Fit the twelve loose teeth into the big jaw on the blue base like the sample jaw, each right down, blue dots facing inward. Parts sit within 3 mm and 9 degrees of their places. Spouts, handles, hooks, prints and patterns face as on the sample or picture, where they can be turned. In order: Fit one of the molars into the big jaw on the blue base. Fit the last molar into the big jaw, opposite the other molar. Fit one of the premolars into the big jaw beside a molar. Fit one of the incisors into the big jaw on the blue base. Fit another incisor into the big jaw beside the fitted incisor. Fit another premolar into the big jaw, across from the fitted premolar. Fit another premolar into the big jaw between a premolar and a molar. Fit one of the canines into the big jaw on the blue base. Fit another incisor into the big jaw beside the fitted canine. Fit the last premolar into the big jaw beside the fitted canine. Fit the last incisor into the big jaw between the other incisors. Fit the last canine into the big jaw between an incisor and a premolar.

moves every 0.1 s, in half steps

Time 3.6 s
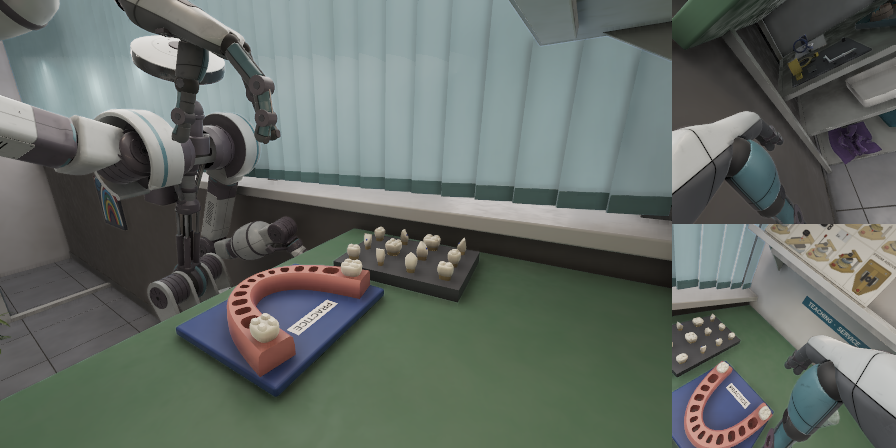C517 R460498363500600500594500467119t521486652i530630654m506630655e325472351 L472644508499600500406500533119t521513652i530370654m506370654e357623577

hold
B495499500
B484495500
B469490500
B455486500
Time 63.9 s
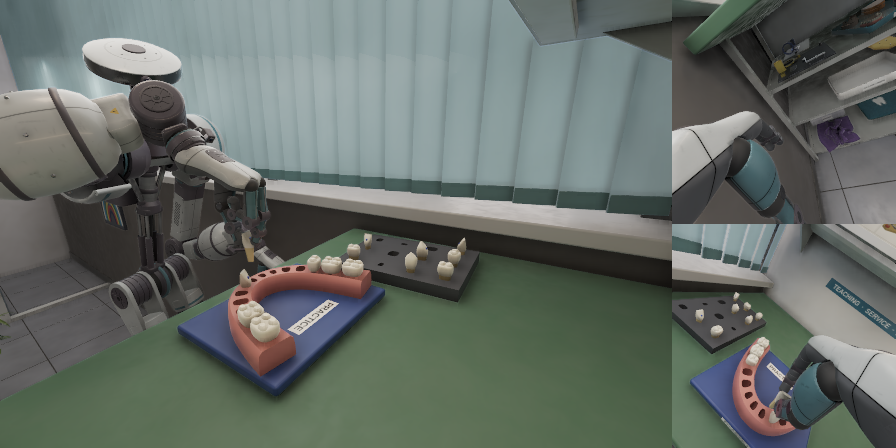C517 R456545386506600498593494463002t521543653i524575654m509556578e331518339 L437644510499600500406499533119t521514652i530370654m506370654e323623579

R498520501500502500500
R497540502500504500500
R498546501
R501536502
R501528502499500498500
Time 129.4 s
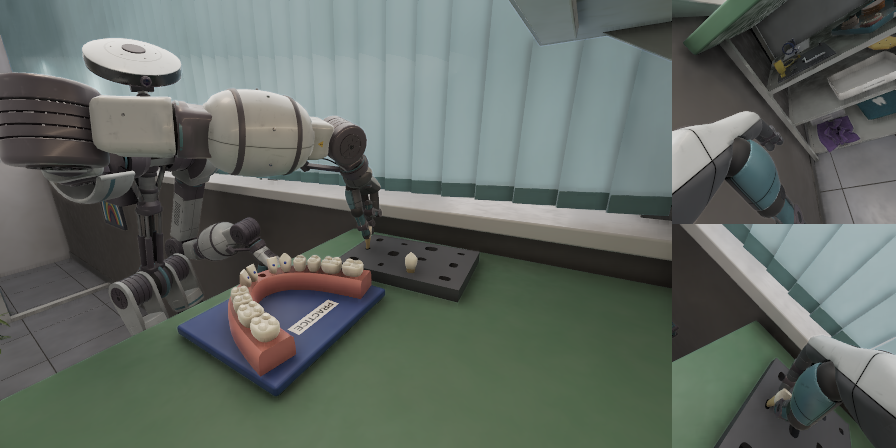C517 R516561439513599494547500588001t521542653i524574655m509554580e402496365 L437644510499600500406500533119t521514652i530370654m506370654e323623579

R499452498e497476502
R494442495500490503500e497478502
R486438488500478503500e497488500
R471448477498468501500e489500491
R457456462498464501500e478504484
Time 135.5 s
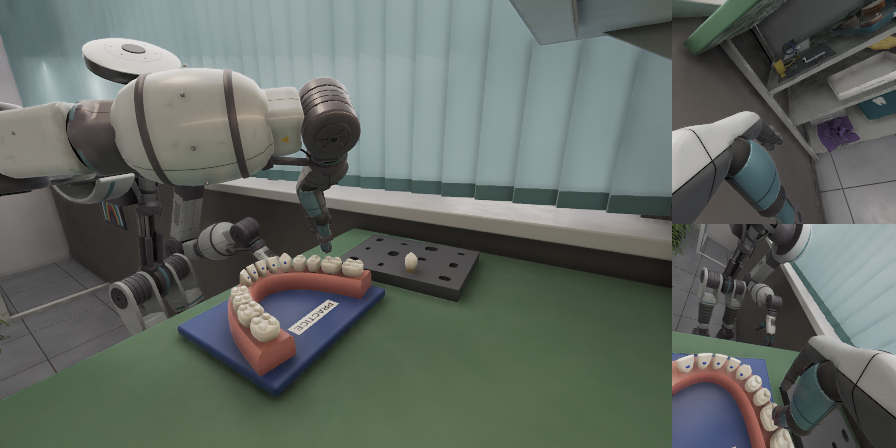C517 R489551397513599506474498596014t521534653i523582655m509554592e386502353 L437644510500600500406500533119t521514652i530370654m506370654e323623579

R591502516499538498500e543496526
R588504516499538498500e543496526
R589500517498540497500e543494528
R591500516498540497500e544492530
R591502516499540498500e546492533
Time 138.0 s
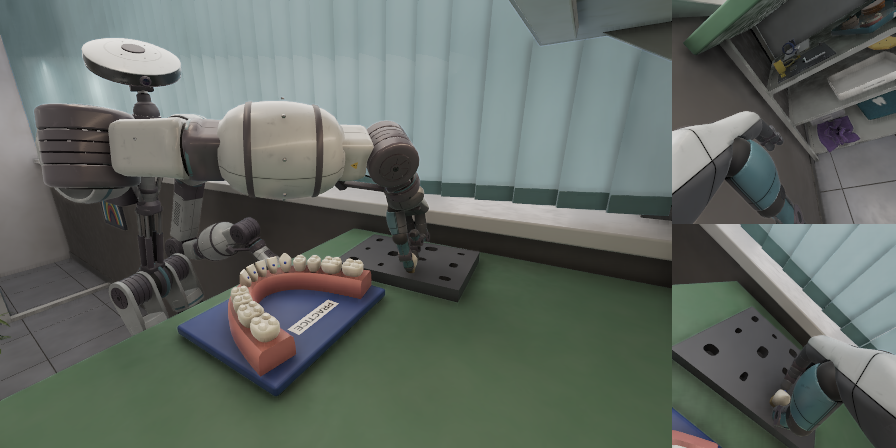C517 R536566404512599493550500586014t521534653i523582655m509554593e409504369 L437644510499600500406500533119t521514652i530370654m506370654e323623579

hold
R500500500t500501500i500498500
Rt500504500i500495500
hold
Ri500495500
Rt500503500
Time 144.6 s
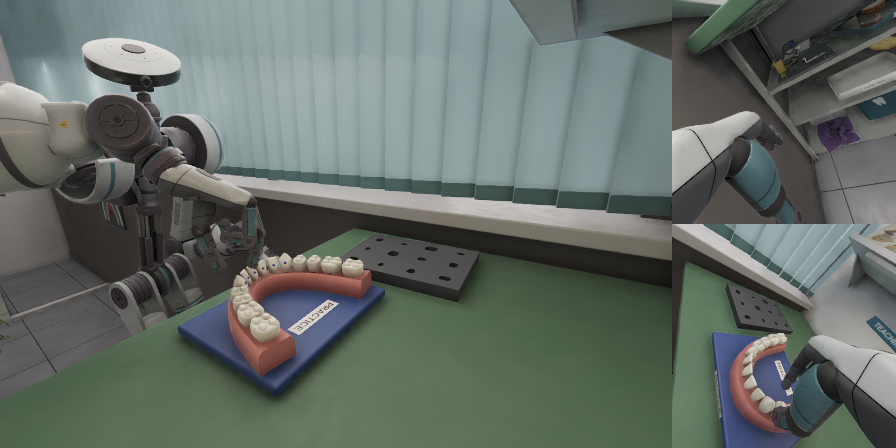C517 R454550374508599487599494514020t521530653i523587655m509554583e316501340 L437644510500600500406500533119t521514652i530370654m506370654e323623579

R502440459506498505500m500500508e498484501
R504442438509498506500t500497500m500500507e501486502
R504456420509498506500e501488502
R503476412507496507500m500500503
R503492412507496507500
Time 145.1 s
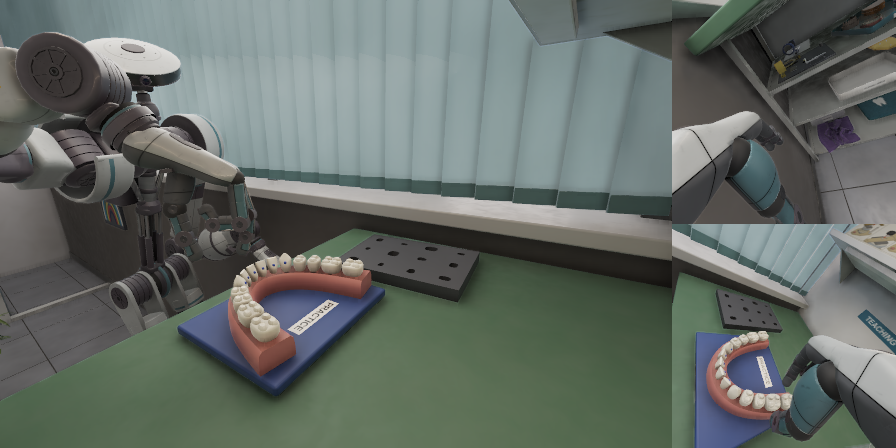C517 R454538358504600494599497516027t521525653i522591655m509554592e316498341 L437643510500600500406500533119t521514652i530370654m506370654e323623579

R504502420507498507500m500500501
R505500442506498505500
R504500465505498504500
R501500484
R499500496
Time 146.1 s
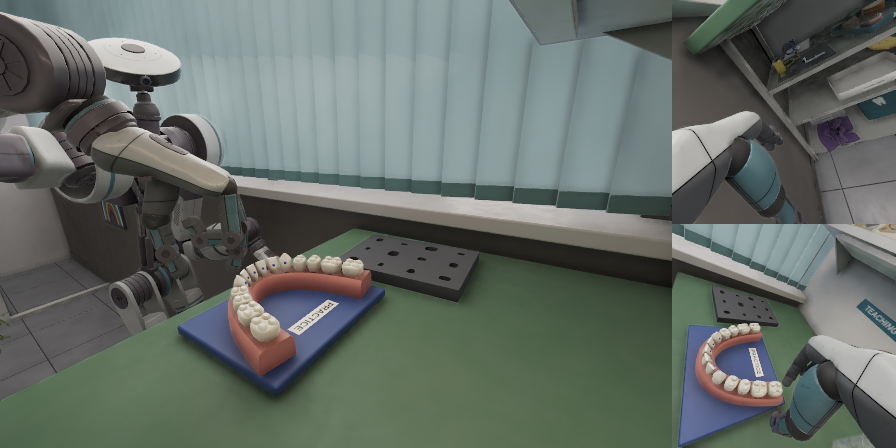C517 R455538345500600499598500518027t521525653i522591655m509554592e318498340 L437644510499600500406500533119t521514652i530370654m506370654e323623579

hold
hold
hold
hold
hold
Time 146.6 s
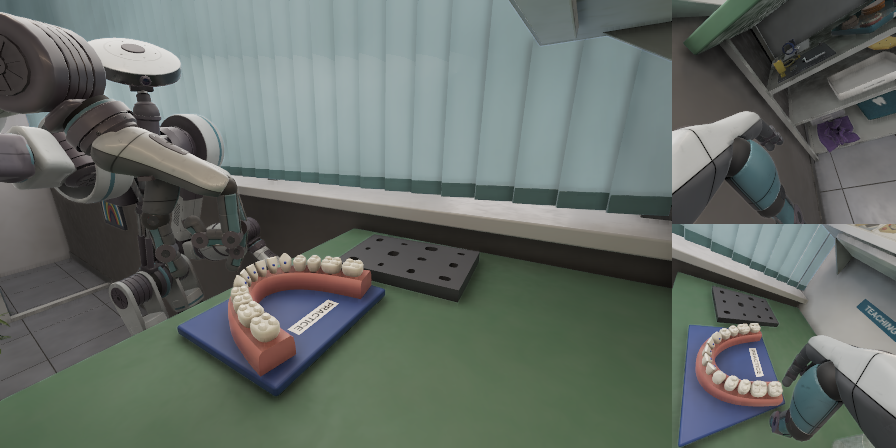C517 R455538345500600499598500518027t521525653i522591655m509554592e318498340 L437644510499600500406500533119t521514652i530370654m506370654e323623579

done
